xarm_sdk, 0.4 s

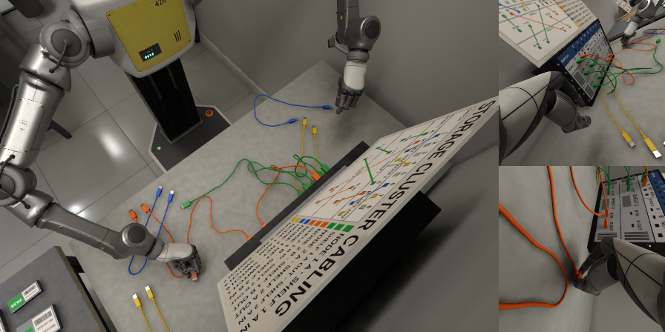R 706 -369 22, 67 -24 -70, 35 94 0, 2, tips 16 38 134, 17 66 136, 7 47 75, -11 44 67. L 623 347 192, 13 -21 -97, -66 71 -25, 11, tips 15 -31 134, 16 -70 135, 7 -47 80, -11 -43 71. Base. Camera 830 -220 941, -29 24 -93, 65 76 -1
right.set_servo_cartesian([706.2, -368.5, 21.6, 179.7, 45.3, 159.4])
right.set_gripper_position(18)
right.move_thumb(16.5, 37.9, 134.3)
right.move_index(16.5, 65.6, 136.3)
right.move_middle(7.2, 47.2, 75.4)
right.move_ring(-10.6, 43.6, 66.7)
left.set_servo_cartesian([623.5, 347.3, 192.3, -165.8, -2.5, -137.6])
left.set_gripper_position(94)
left.move_thumb(15.3, -31.0, 134.2)
left.move_index(16.4, -70.2, 135.4)
left.move_middle(6.7, -47.0, 79.9)
left.move_ring(-10.7, -43.3, 71.4)
base.move(0.0, 0.0, 0.0)

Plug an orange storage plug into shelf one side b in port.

right.set_servo_cartesian([706.3, -368.8, 36.5, 179.9, 45.2, 159.6])
right.set_gripper_position(0)
right.move_thumb(17.4, 50.9, 130.3)
right.move_index(18.9, 49.6, 131.4)
right.move_middle(7.2, 47.2, 70.5)
right.move_ring(-10.6, 44.6, 62.7)
left.set_servo_cartesian([623.0, 347.7, 192.6, -165.7, -2.5, -137.6])
left.set_gripper_position(96)
left.move_thumb(15.0, -31.2, 134.2)
left.move_index(16.5, -69.8, 136.1)
left.move_middle(6.8, -47.1, 79.3)
left.move_ring(-10.8, -43.0, 70.8)
base.move(0.1, 0.0, 0.0)
